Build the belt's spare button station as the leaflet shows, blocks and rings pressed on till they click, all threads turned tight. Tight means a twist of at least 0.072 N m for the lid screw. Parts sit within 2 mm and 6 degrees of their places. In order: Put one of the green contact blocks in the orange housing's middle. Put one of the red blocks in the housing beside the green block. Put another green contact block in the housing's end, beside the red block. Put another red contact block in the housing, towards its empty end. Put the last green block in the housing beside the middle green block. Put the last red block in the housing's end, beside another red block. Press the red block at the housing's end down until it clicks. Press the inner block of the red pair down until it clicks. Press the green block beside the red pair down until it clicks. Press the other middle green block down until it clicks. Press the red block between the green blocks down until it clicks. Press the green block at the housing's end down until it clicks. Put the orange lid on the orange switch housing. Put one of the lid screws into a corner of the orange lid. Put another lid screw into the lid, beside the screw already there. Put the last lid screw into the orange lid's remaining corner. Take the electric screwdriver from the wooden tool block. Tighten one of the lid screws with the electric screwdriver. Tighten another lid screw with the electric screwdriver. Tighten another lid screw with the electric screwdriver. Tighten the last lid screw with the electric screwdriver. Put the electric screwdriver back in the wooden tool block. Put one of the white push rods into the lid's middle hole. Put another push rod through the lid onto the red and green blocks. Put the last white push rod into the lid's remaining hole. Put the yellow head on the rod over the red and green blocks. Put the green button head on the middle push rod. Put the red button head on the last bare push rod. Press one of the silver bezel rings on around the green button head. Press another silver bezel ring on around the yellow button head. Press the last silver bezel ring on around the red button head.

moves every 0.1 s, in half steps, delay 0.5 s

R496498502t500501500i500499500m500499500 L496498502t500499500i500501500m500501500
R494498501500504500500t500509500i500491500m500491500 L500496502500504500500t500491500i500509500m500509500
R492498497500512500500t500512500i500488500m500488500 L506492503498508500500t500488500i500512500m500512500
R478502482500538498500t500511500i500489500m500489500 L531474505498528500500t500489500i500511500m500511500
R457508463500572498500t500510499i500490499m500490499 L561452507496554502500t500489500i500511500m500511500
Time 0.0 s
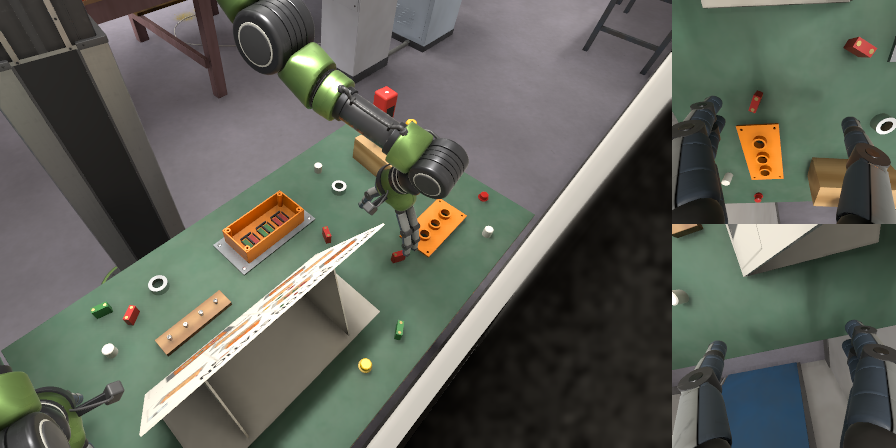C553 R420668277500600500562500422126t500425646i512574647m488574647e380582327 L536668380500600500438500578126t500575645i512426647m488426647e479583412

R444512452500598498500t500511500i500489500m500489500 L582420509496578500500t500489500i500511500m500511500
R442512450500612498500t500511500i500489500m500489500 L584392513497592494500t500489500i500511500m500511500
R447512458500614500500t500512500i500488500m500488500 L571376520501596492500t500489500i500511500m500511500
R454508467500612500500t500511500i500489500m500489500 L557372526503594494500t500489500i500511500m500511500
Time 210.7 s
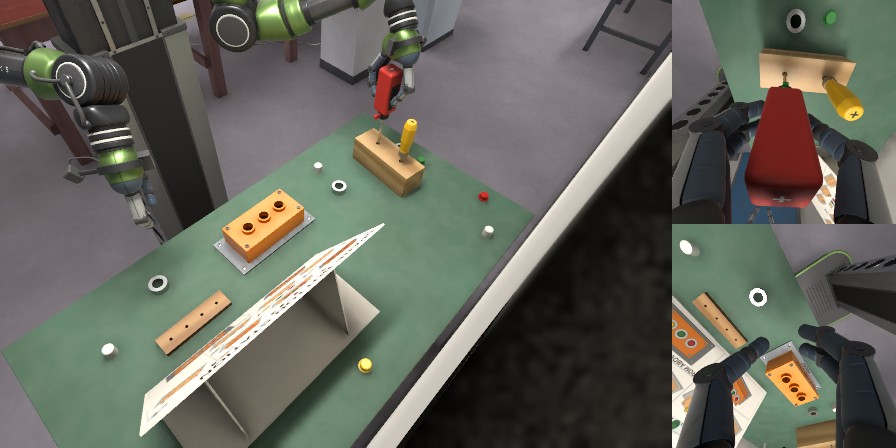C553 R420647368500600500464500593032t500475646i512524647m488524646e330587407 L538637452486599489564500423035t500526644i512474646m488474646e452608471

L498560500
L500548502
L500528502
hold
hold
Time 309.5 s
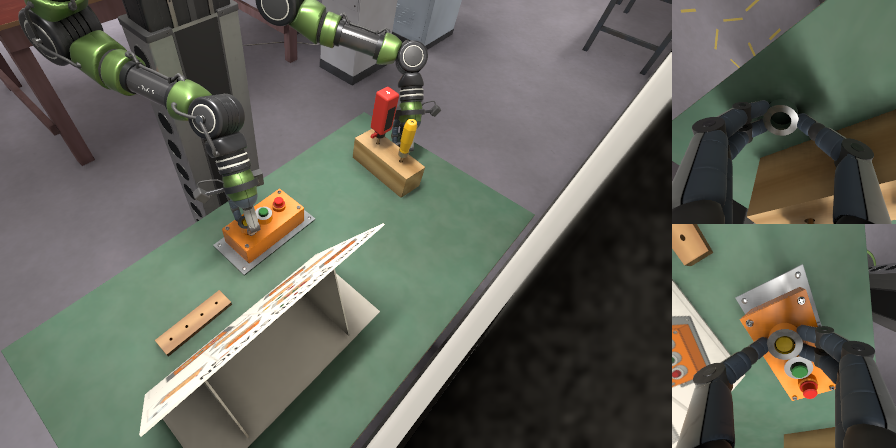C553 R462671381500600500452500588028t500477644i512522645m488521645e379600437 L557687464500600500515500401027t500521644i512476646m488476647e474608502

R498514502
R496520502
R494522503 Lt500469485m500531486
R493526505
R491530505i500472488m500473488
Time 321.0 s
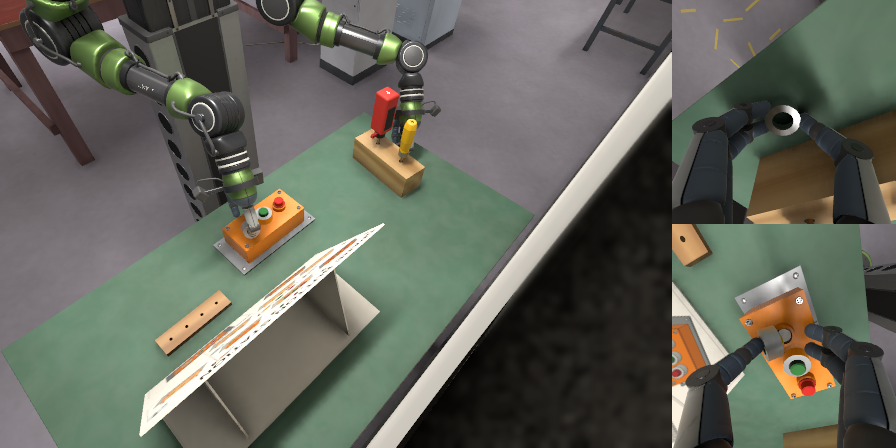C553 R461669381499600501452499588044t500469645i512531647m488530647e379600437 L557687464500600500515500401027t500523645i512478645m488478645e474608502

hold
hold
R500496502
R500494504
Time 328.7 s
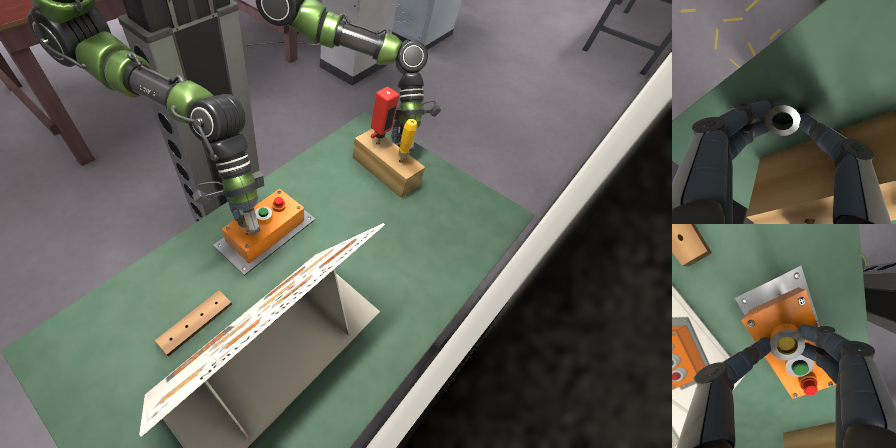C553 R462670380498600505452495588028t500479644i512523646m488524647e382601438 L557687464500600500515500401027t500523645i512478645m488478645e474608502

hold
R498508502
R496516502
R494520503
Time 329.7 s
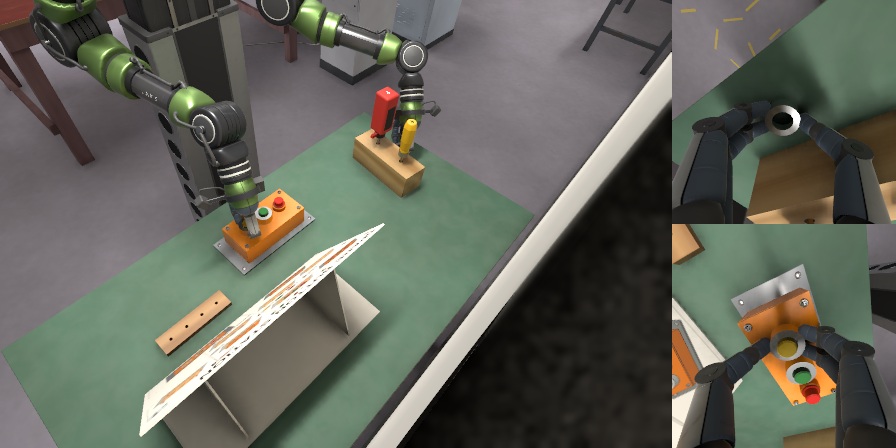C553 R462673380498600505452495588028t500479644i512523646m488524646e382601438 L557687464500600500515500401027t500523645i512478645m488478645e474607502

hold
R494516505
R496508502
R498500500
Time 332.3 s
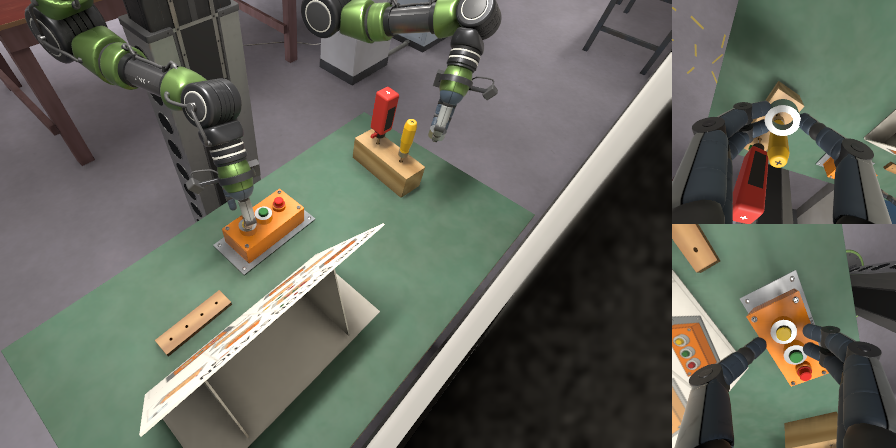C553 R458660381498600504456496590041t500471645i512529647m488529647e376597442 L563640425498600497456497410027t500523645i512478645m488478645e502608489

L352552455507548495500
L356560452509554505500
L356560456507574511500
L355558462506596515500
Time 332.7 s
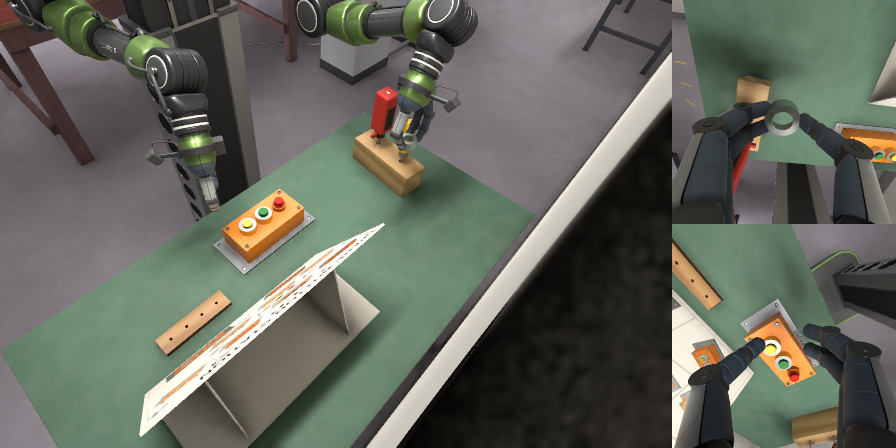C553 R445651384500600500466500594042t500470645i512529647m488529647e368590450 L539639413507600498426504432027t500523645i512478645m488478645e496608490

L348554473503606512500
L347552479503606506500
L358546486500594502500
L382540489500578500500
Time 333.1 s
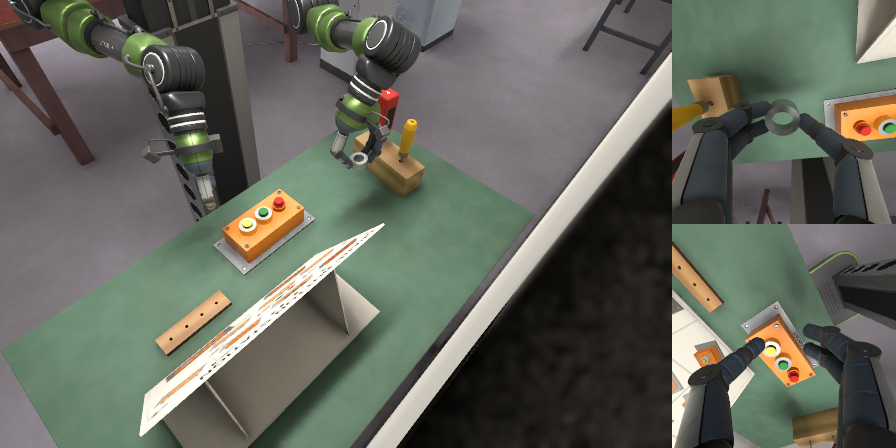C553 R445651384500600500466500594042t500470645i512529647m488529647e368590450 L510650403509600500407508464027t500523645i512478645m488478645e493608489

L429536496500546500500
L472532501
L498522502500502502500
hold
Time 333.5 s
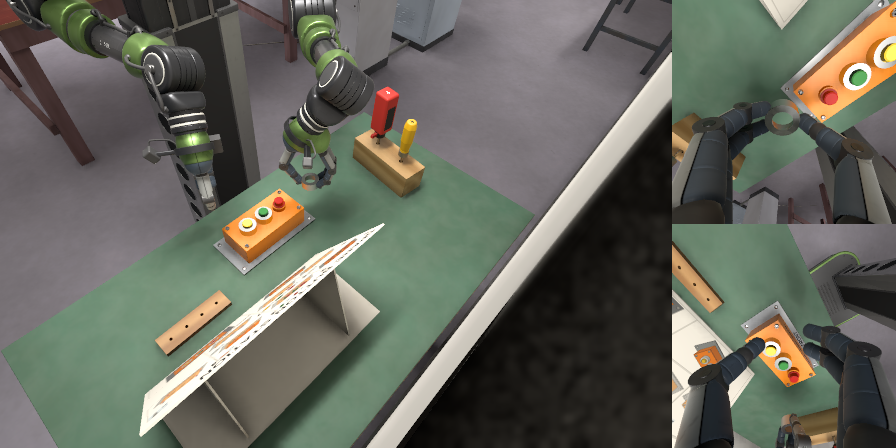C553 R445651384500600500466500594042t500470645i512529647m488529647e368591450 L488658399505600499402505519027t500523645i512478645m488478645e491607481

L504504502
hold
hold
hold
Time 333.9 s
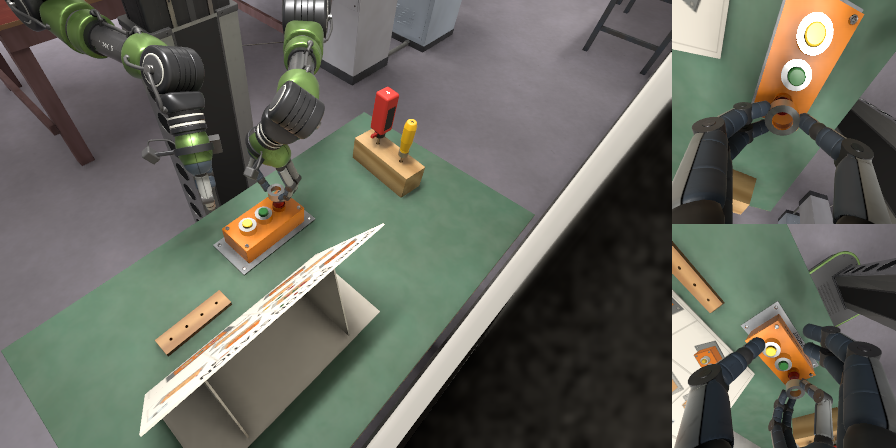C553 R444651384500600500466500594042t500470645i512529647m488529647e368591450 L476664398505600498410505544027t500523645i512478645m488478645e490607478

hold
L500508502
L500518504
L500526504
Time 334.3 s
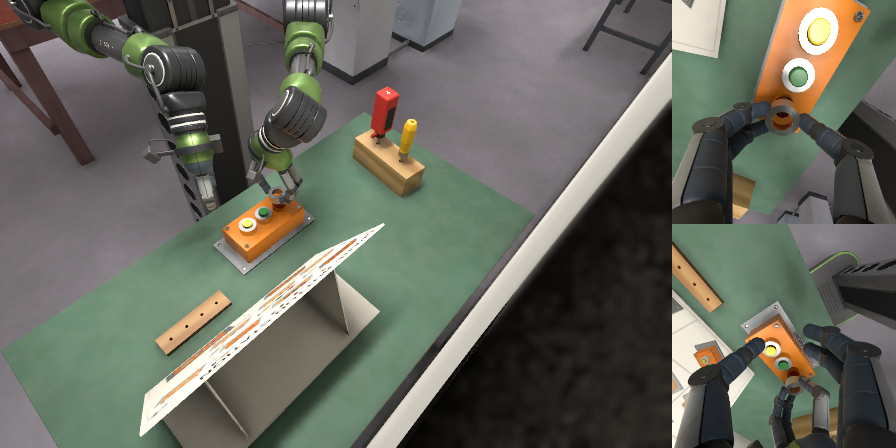C553 R445651384500600500466500594042t500470645i512529647m488529647e368590450 L476665398504600498410505543027t500523645i512478645m488478645e490607478

L500528504
L500526502
L500522500
L500514500
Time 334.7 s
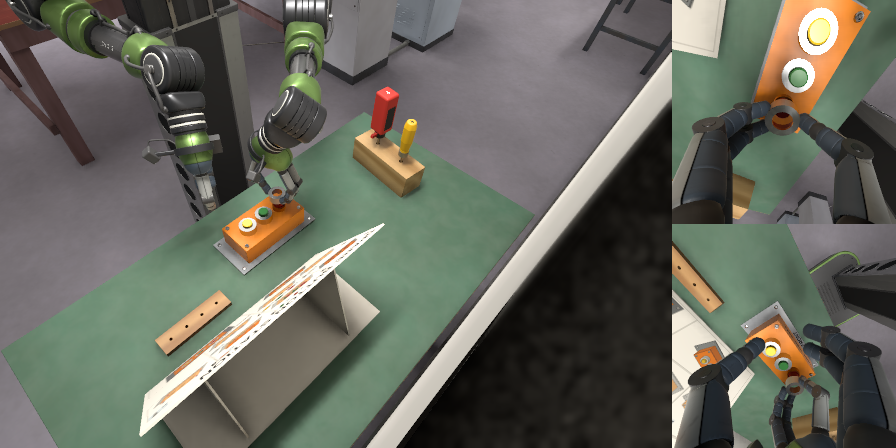C553 R444651384500600500466500594042t500470645i512529647m488529647e368590450 L476666398504600498410505543027t500523645i512478645m488478645e490607478

hold
hold
hold
hold
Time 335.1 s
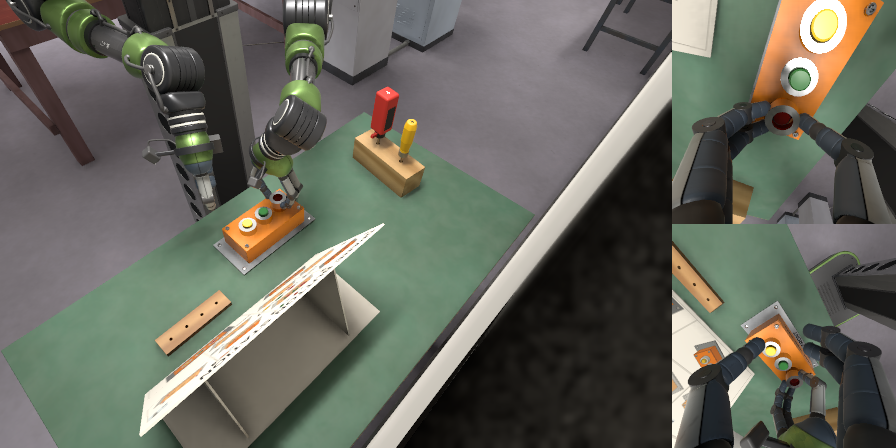C553 R444651384500600500466500594042t500470645i512529647m488529647e368590450 L476670398504600498410505543027t500523645i512478645m488478645e490607478

hold
L500506504
L501514506
L501520506
L501522508
L501526510
L501530512
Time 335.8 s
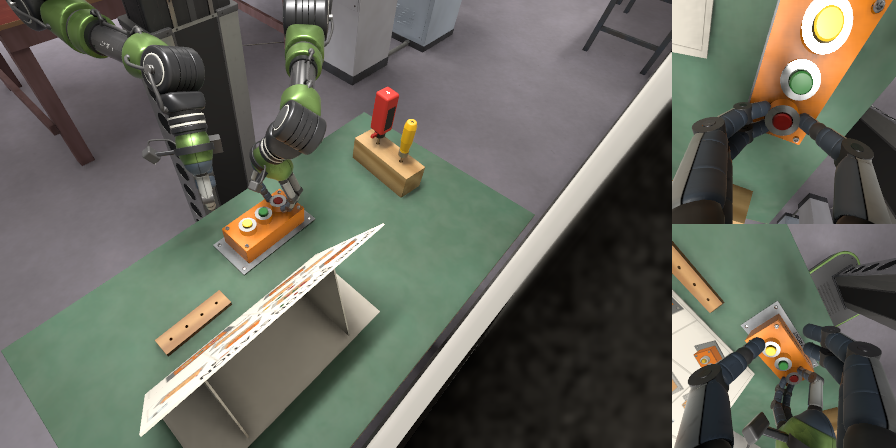C553 R444651384500600500466500594042t500470645i512529647m488529647e368590450 L476672398504600498410505543027t500523645i512478645m488478645e490607477

Lt500466482i500527490m500528489
L503528510
hold
L505526509
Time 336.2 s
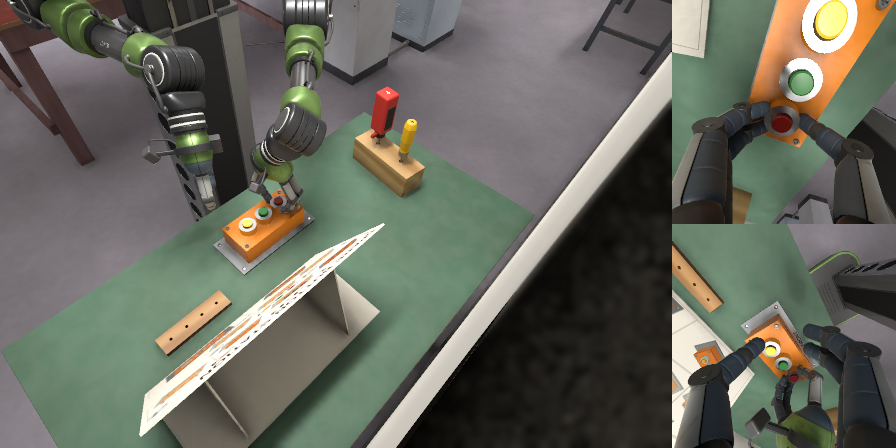C553 R444651384500600500466500594042t500470645i512529647m488529647e368590450 L476673398504600497410505543027t500522644i512477645m488477645e490606478

hold
hold
L505516507
L504508504
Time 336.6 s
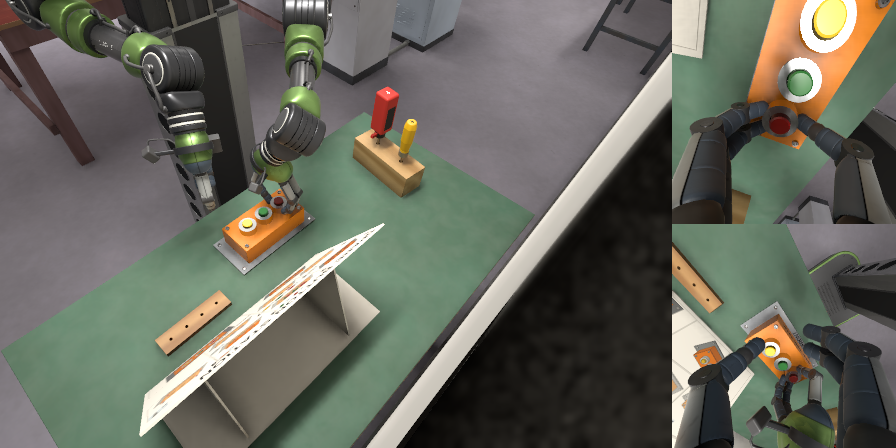C553 R444651384500600500466500594042t500470645i512529647m488529647e368590450 L476674398504600497410505543027t500520643i512476645m488476645e490607478

L502500502
L502494500
L502494500
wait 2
Lt500475488i500522492m500523492
Lt500491497i500508498m500508498
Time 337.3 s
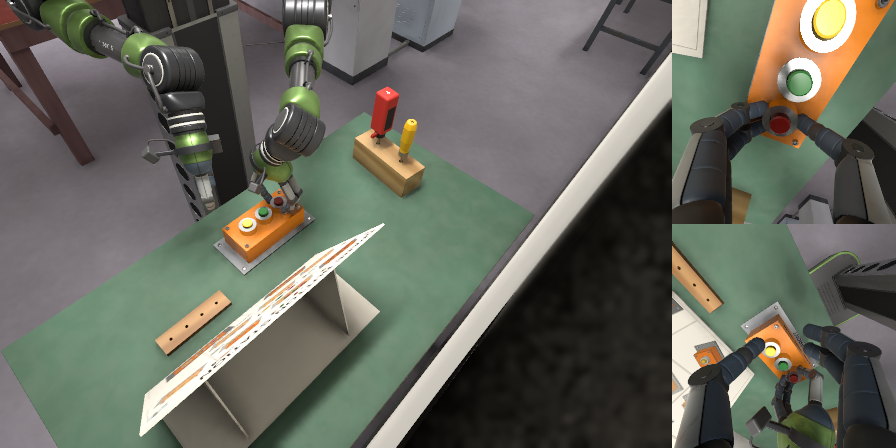C553 R444651384500600500466500594042t500470645i512529647m488529647e368591450 L476673398504600498410505543027t500520643i512475646m488476646e490607478

Lt500501500i500499500m500499500
Lt500502500i500498500m500498500
Lt500502500i500497500m500497500
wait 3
L500498502
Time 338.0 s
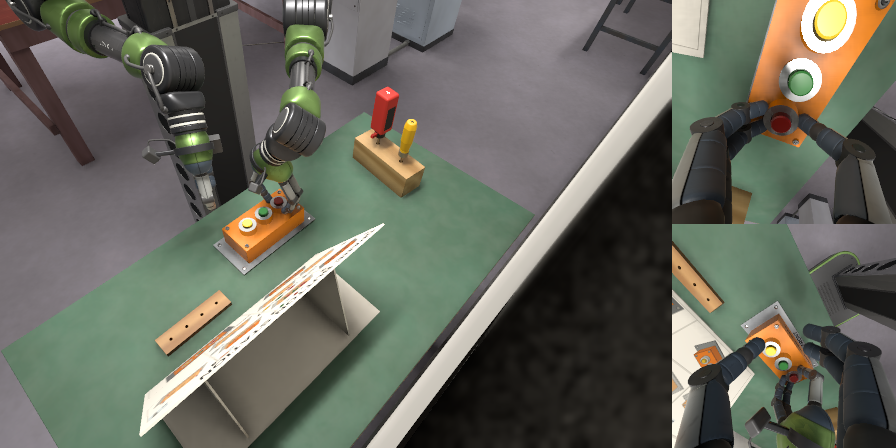C553 R444651384500600500466500594042t500470645i512529647m488529647e368590450 L476673398504600498410505543033t500524644i512474646m488474646e490607477

L500492502t500500499
L500478502t500504500i500497500m500497500
L500452502t500514501i500490500m500490500
L500430504500498500500
L501426522500482500500t500510501
L501430544500462502500t500504501
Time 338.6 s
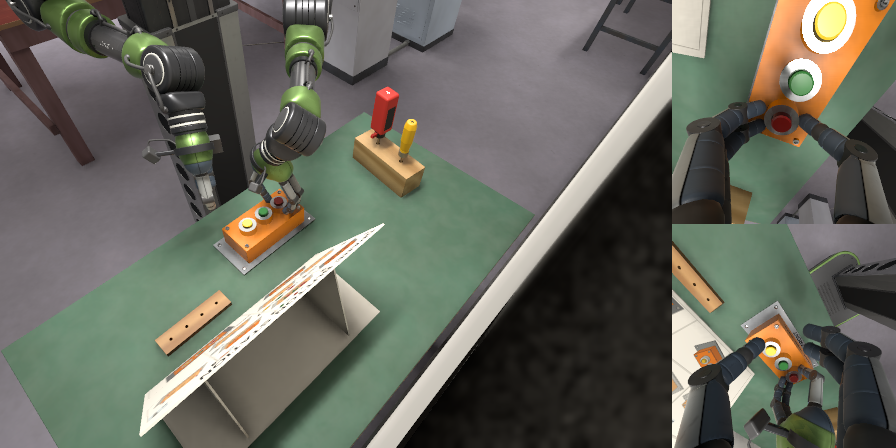C553 R444651384500600500466500594042t500470645i512529647m488529647e368590450 L476672398504600498410505543035t500525644i512472646m488472646e490607477

L500420572500438504500
L500402591499422506500
L499392599501418506500
L498400591501424506500
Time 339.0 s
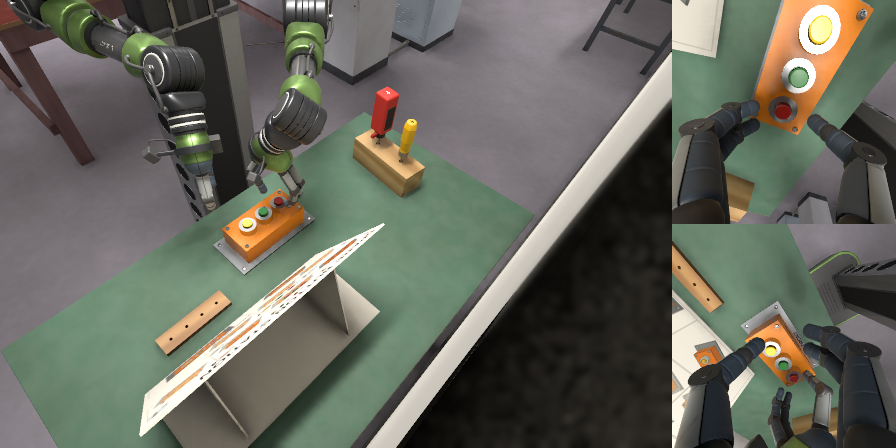C553 R444651384500600500466500594042t500470645i512529647m488529647e368590450 L476663399504600498409505541056t500537645i512464646m488464646e490607479

L497430563503446506500
L498462534502470504500
L499486512
hold
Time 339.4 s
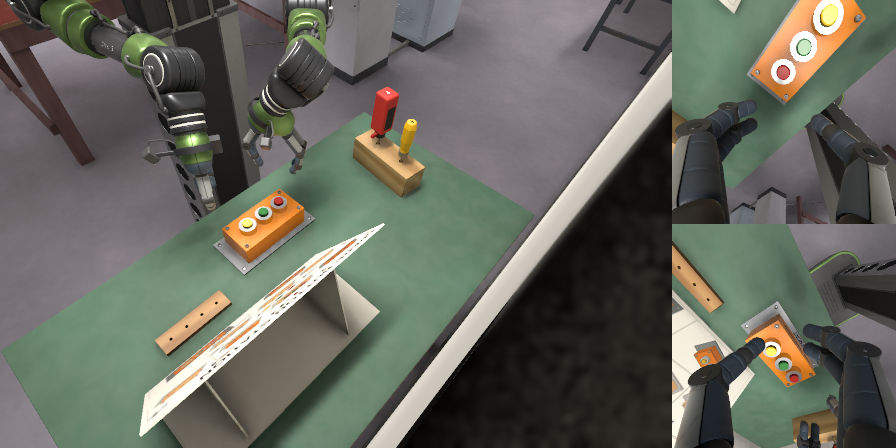C553 R444651384500600500466500594042t500470645i512529647m488529647e368591450 L476647412502600499400502501059t500539646i512463646m488463646e490609497

hold
hold
hold
L500498502
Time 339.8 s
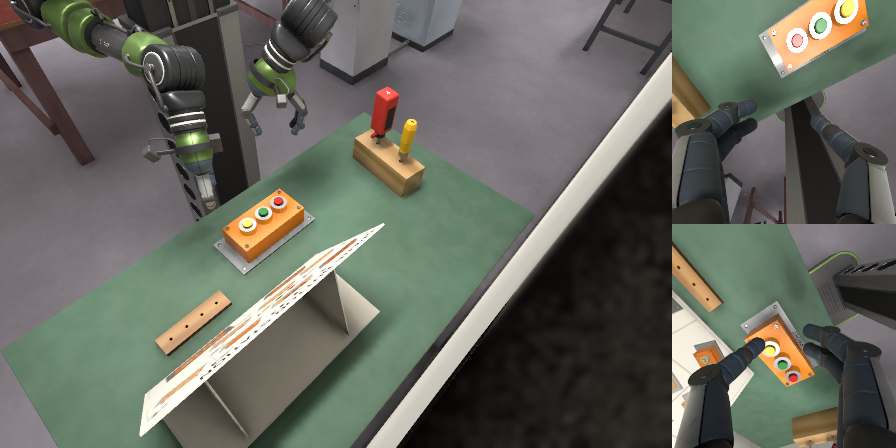C553 R444651384500600500466500594042t500470645i512529647m488529647e368591450 L476638421500600500403500477059t500539646i512463646m488463646e489609506

hold
hold
hold
hold
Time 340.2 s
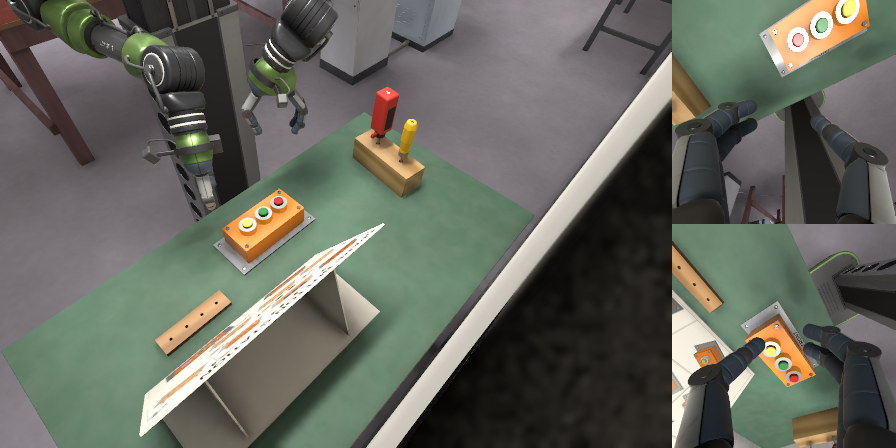C553 R444651384500600500466500594042t500470645i512529647m488529647e368590450 L476638420500600500403500477059t500539646i512463646m488463646e489609506

hold
hold
hold
hold
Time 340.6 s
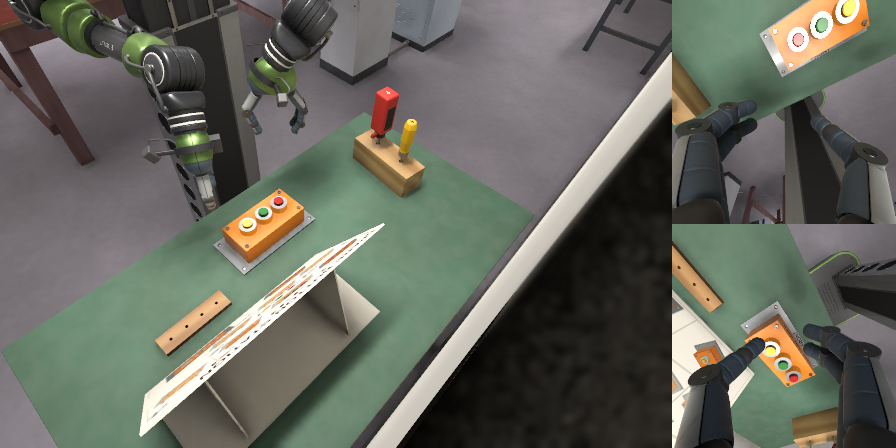C553 R444651384500600500466500594042t500470645i512529647m488529647e368590450 L476638420500600500403500477059t500539646i512463646m488463646e489609506

hold
hold
hold
hold
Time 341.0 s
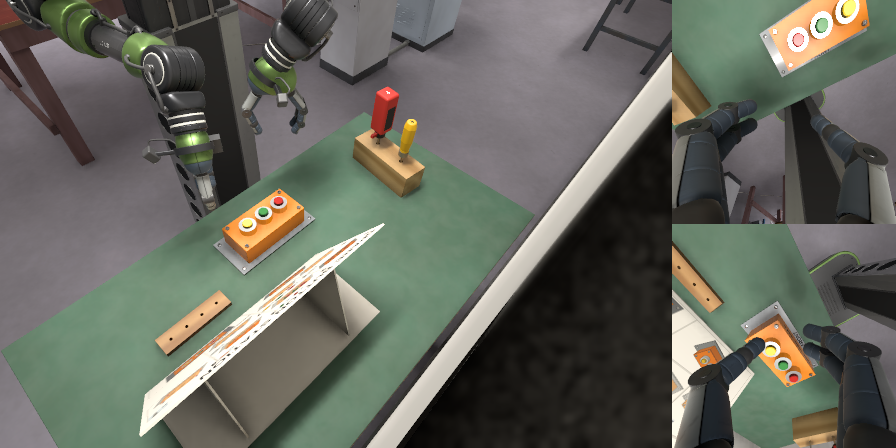C553 R444651384500600500466500594042t500470645i512529647m488529647e368590450 L476638420500600500403500477059t500539646i512463646m488463646e489609506

done
